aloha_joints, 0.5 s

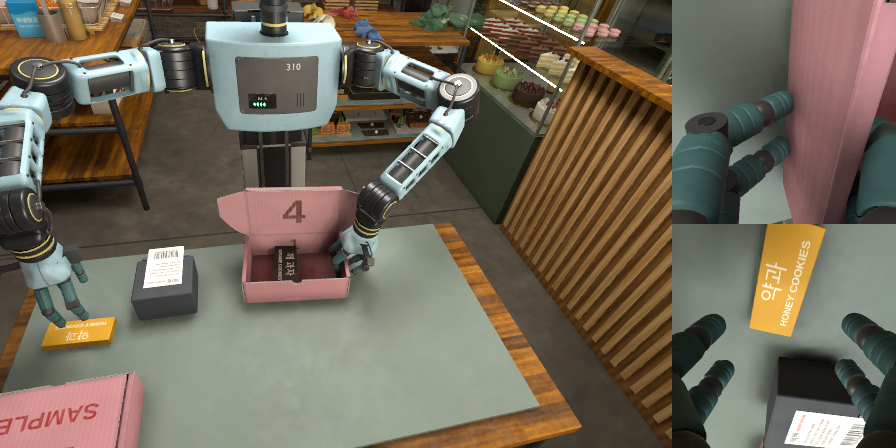R joints 102 62 -116 72 -77 78 -5, 521 -445 128, -1 4 -100, -98 -20 0, 76, tips 19 -46 131, 19 46 131, -19 47 131, -19 -46 131. L joints 95 39 -121 100 -82 51 -39, 454 120 34, -2 -22 -98, -8 -97 22, 5, tips 18 21 130, 19 0 128, -19 -2 129, -19 20 130. Torso joints 720. Base. Camera 1072 -106 776, -71 21 -67, 22 97 7
[1.657, 0.676, -2.112, 1.749, -1.433, 0.898, -0.680, 0.05, 0.018, 0.021, 0.130, 0.019, 0.000, 0.128, -0.019, -0.002, 0.129, -0.019, 0.020, 0.130, 1.789, 1.076, -2.024, 1.250, -1.344, 1.363, -0.083, 0.68, 0.019, -0.046, 0.131, 0.019, 0.046, 0.131, -0.019, 0.047, 0.131, -0.019, -0.046, 0.131, 0.720, 0.000, 0.000, 0.000]

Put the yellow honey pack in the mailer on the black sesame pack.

[1.657, 0.676, -2.111, 1.747, -1.430, 0.900, -0.682, 0.00, 0.018, 0.016, 0.129, 0.019, 0.006, 0.125, -0.019, 0.008, 0.123, -0.019, 0.010, 0.126, 1.579, 0.994, -2.015, 0.963, -1.269, 1.224, -0.060, 0.68, 0.019, -0.046, 0.131, 0.019, 0.047, 0.132, -0.019, 0.046, 0.131, -0.019, -0.046, 0.131, 0.720, 0.000, 0.000, 0.000]
